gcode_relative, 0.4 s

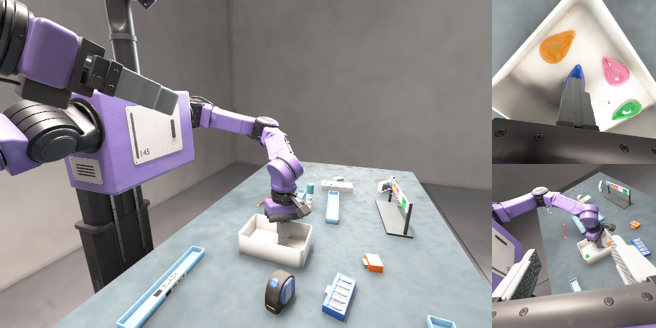R 367 -273 1228, 20 91 -36, 94 -28 -20, 94. L 483 50 828, 0 0 -100, -82 -57 0, 0. Base. Camera 616 -519 1223, -37 88 -28, 92 38 -2

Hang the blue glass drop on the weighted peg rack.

T2 G91 G1 X11.4 Y-8.9 Z0.1 A0.0 B0.0 C0.0 S0.3
